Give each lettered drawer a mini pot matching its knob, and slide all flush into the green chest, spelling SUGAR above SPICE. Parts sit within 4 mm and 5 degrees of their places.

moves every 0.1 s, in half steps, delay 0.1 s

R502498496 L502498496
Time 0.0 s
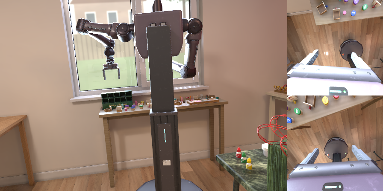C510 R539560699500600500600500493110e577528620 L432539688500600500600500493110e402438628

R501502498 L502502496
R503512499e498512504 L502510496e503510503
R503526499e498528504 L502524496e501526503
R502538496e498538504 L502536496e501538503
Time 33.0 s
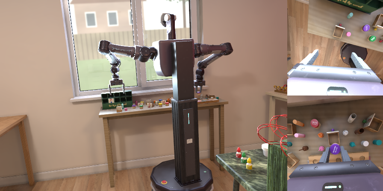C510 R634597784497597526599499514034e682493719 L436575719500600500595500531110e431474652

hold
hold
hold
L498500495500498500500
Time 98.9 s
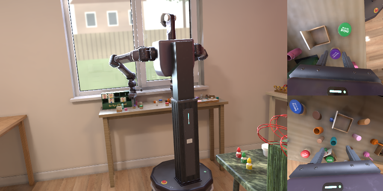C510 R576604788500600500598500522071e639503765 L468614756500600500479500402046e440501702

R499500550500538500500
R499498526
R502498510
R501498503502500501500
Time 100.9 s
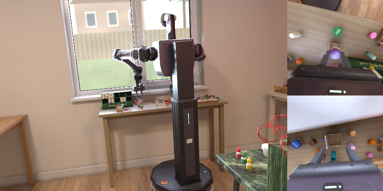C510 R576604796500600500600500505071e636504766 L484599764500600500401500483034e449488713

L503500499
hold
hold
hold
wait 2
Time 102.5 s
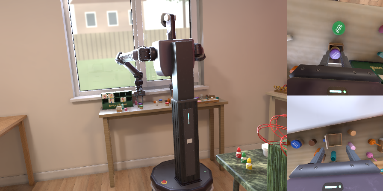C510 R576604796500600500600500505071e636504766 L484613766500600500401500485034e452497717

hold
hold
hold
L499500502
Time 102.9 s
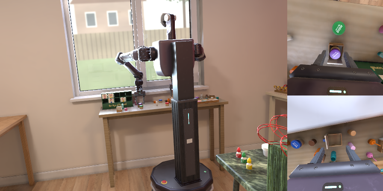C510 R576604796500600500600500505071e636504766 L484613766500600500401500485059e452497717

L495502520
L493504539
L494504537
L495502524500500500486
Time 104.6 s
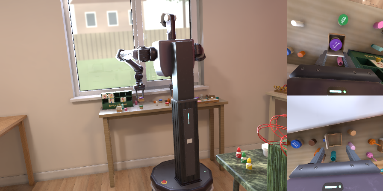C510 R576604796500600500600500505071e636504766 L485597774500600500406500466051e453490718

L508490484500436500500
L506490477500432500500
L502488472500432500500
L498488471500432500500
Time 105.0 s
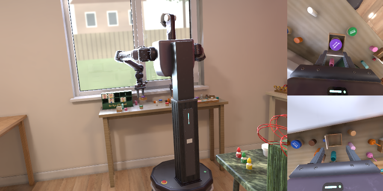C510 R576604796500600500600500505071e636504766 L486595770500600500435500424051e449493714

L496488470500432500500e483506484
L492490465500432500500e481506480
L485490465500430500500e480506477
L482490463500430500500
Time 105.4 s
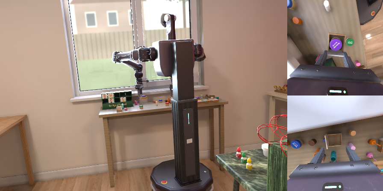C510 R576604796500600500600500505071e636504766 L484593763500600500483500401051e444494708

L481488465500432500500
L479490468500432500500
L477488469500432500500
L476488471498432499500
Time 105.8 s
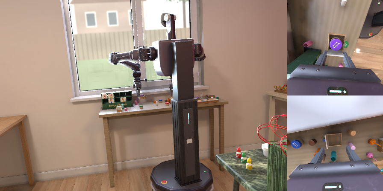C510 R576604796500600500600500505071e636504766 L480591756500600501535501406051e439495700

L472488474498432499500
L470490479500432500500e486498474
L467490480500432500500e489496477
L465488486500432500500e489488477
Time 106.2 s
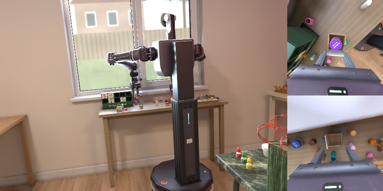C510 R576604796500600500600500505071e636504766 L473589751500600500578500437051e435495693

Re495504502 L465488490500432500500e492484483
L468488492500432500500e493492486
L469488495500434500500
L473490496500438500500
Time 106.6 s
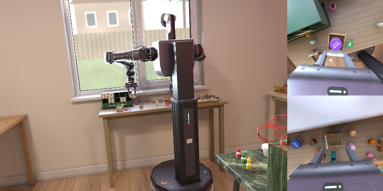C510 R576604796500600500600500505071e636504766 L465586750500600500599500484051e433493688

L476492500500444500500
L479494508500464500500
L483496514500484500500
L487498518
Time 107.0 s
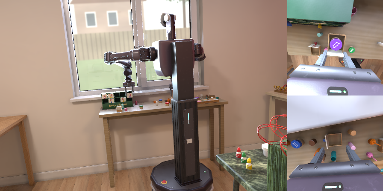C510 R576604796500600500600500505071e636504766 L460585752501600500599499514051e432494687

L493498519
L499498511501500503500
hold
hold
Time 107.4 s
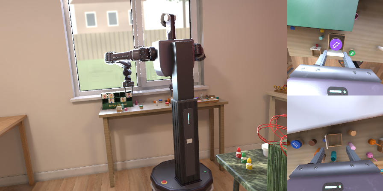C510 R576604796500600500600500505071e636504766 L459585755500600500599500514051e433494689

hold
hold
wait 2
R499520497 L500496504500498500500e505492513
R499540497 L499496513e508486521
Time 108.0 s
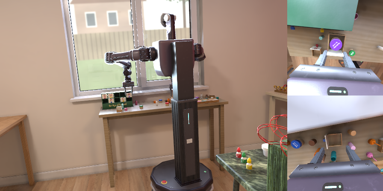C510 R576604796500600500600500505071e636505766 L459585755500600500599500514051e433493690

R499544497 L497498530e515486534
R500538500 L497500540e518486541
R501530498 L495498548e526484549
R501518498500500500484 L493498549e525490547
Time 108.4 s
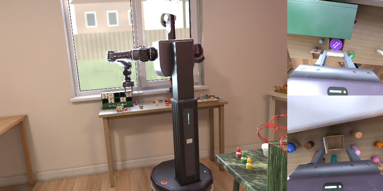C510 R576614796500600500600500505071e633509766 L458585762500600500599500515051e437490698

R503508497 L494500537e521498536
L498500523500500500510e516502527
L499498511500500500507
hold
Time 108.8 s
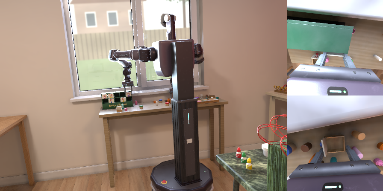C510 R576616796500600500600500505065e633509766 L457585770500600500599500515051e440489703

hold
hold
R501500498500500500492
hold
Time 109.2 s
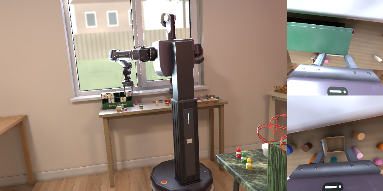C510 R576616796500600500600500505061e633509766 L457586770500600500599500515058e440489703

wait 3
R501496498
R501476498
R499452497 L502498496503500499500
R495432496500498500500e506464505 L503498484508500502500
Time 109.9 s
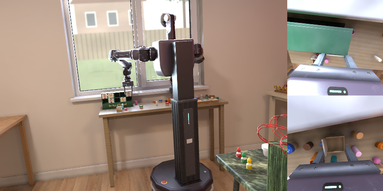C510 R576611796500600500600500505061e634507766 L457586770500600500599500515058e440489702

R491422491500494500500 L504498473513502501500
R484442486500480500500 L501496478511502501500
R475472482500462500500 L501496489504500500482
R465492480500446500500
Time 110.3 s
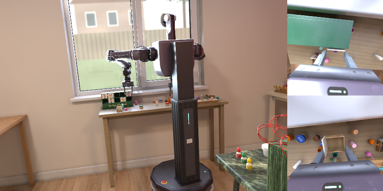C510 R572598793500600500598500521061e635501767 L457585766499600507599500514058e436490695

R459500479500436500500
R454500475500434500500
R453496469500434500500e455490512
R453496469500434500500e456488510
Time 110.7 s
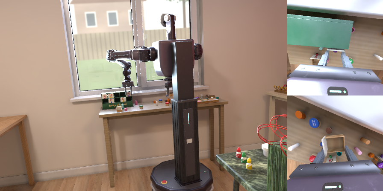C510 R562599788500600500575500566061e627499769 L457585766500600507599500514040e436490696

R454498470502434501500e454490509
R459502474500434500500
R464502479500434500500 L502498501
R472504480500434500500 L501498512
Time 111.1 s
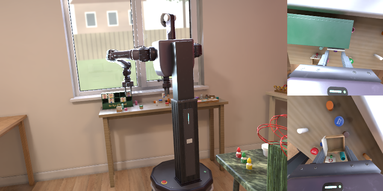C510 R552599783500600500532500595061e617497771 L457585766500600507599500514040e436490696

R479504484500434500500 L499498522
R485506489500444500500 L500498520
R488508492501458503500 L500498513
R492504494501476503500e484494501 L502498505
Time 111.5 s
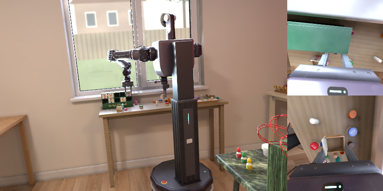C510 R548601780500600500490500600061e613497771 L456585771500600507599499514040e438490699

R496506494500490500500
R500522496
R503544497
R503550499
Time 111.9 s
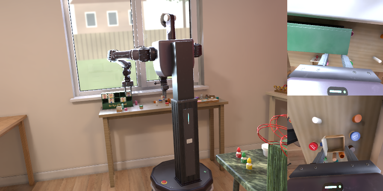C510 R547606780500600500486500599061e610499771 L456585771500600507599499514040e438490699

R502544501
R503534499
R502524496
R501514498
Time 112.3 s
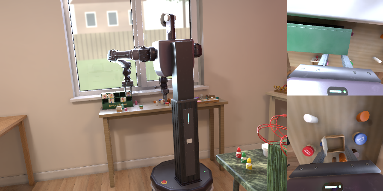C510 R547614780500600500486500599061e608504770 L456585771500600507599500514040e438490699

R503508499500500500510
R503502499
hold
hold
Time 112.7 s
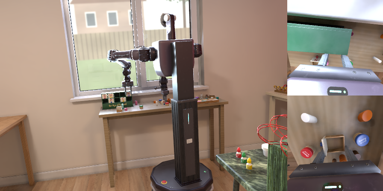C510 R547616780500600500486500599065e608504770 L456585771500600507599499514040e438490699

hold
hold
R503496499
R503482499
R501466498
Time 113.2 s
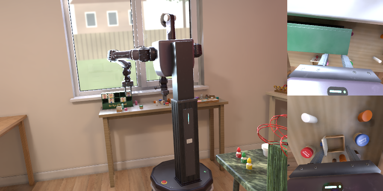C510 R547615780500600500486500599071e608503770 L456585771500600507599499514040e438490699

R501458498
R503460497
R503474499
hold
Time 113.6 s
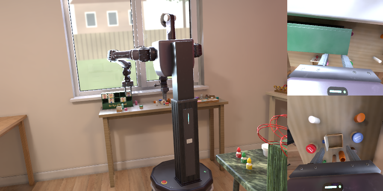C510 R547607780500600500486500599071e611500771 L456585771500600507599499514040e438490699

hold
hold
R517488501500502500500e511488501 L504498482
R537478506502508501500e530480501 L510498460500500500506
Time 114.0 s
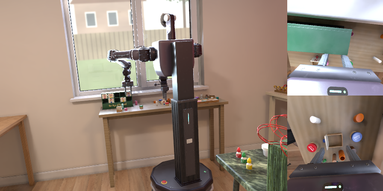C510 R548606780500600500486500599071e612498771 L456586770500600507599500514040e437490698

R568482516501522503500 L519498440
R596490522500536504500 L534496432501502503500
R613496528500548504500 L561498449499506502500e497496492
R621500529500554504500 L589500475498508499500
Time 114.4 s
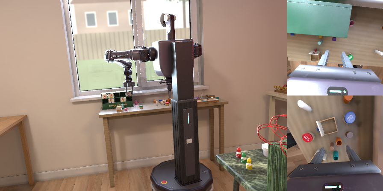C510 R570603786497600501518499598071e631496768 L467585757499600507599500511046e434490691

R622502532500556504500 L609504493498510499500
R618500530502556505500e591496456 L620508498496514500500
R617498528502554505500e582494452 L622516499496514500500e549510580
R617498528502554505500e574498449 L622524499498514499500e560514580
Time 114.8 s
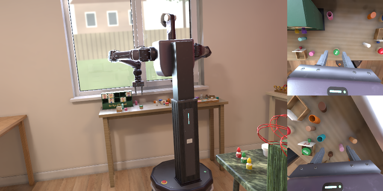C510 R594603792494600503553500585071e653496758 L490588757499600505600500503046e442491705

R619500529503556503500e564500448 L622530499498514499500e565524579
R616498530505556503500e554500450 L622532499498514499500e578530578
R617498528505554503500e547500451 L622532499498514499500e587528573
R617498528504554502500e538500456 L621532501498514499500
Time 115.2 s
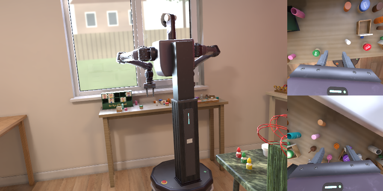C510 R620603799494599509584500555071e667495745 L517595757500600503600500492046e458497722

R615498529504556502500e528500464 L621532501498514499500
R615498529506556501500 L615532498498514499500
R615498529506554501500 L596528498498512499500
R615498527504554500500 L573522499498508499500
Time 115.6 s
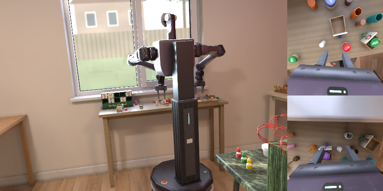C510 R647604806498599514599500515071e673495737 L543602757500600500598500482046e480504732

R615498529505554498500 L547514498500506500500
R609500526505554498500 L525506498500502500500
R591498522507546499500 L510500498
R569500517505536498500
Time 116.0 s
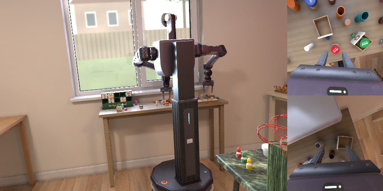C510 R671604812504598518597500475071e674496735 L550604757500600500598500480046e487506734

R546500510503520497500 L499498497
R524498505503506499500
R511498501
hold
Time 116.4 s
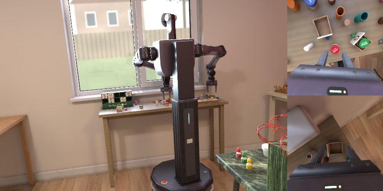C510 R678604814506598519594500466071e674497736 L550604757500600500598500480046e487506734

hold
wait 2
R497496497 L496500498
R495496496
hold
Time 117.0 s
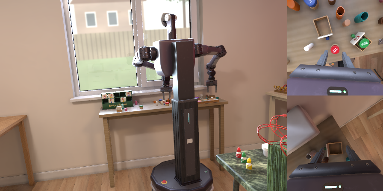C510 R678604814507598519594500466071e674497736 L550605757500600500598500480046e487506734

hold
hold
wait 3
L497516497
L496534498
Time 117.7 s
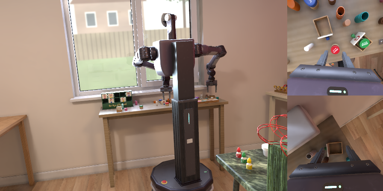C510 R678604814507598519594500466071e674497736 L550606757500600500598500480046e487507733

L499536497
L499528497
L499520497
L497512497500500500484
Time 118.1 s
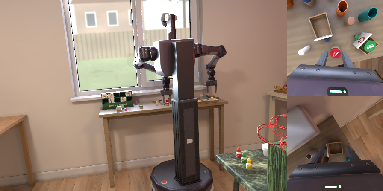C510 R678604814507598519594500466071e674497736 L550613757500600500598500480046e488511733

hold
L498500499
hold
hold
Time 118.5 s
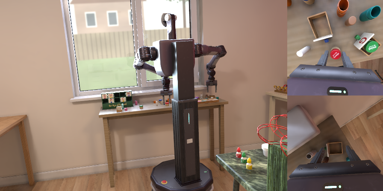C510 R678604814507598519594500466071e674497736 L550614758500600500598500480035e488511733

hold
L499494497
L499476497501500498495e502484505
L497454497
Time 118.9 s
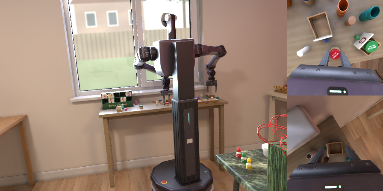C510 R678604814507598519594500466071e674497736 L550612758500600500598500480034e488509733

L483434494500500500500
L465428490
L434452485500496500500
L407482481500494500500e422482473
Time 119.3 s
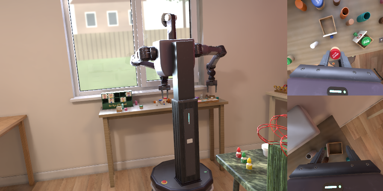C510 R678604814506598519594500466071e674497736 L542599756500600500598500481034e477502731

L391496478500492500500e414484462
Re494498508 L385498478500490500500e410488452
L383500477500490500500e415484445
L383500477499492502500
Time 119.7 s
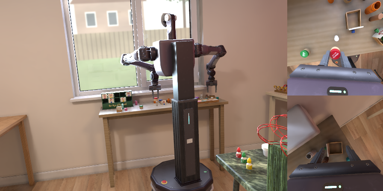C510 R677604814507598519594500466071e674497736 L517598752500600500599500488034e457498720

L383498477499492502500
L384498475500490500500
L383500477500490500500
L383500477500490500500e452484427
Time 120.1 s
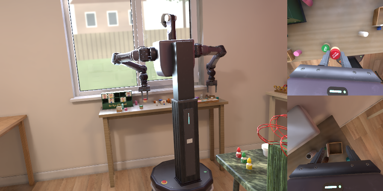C510 R678604814507598519594500466071e674497736 L491598747500600500600500495034e440496703

L383500477500490500500
L384498479500490500500
L383500477499490502500
L383500477499492502500
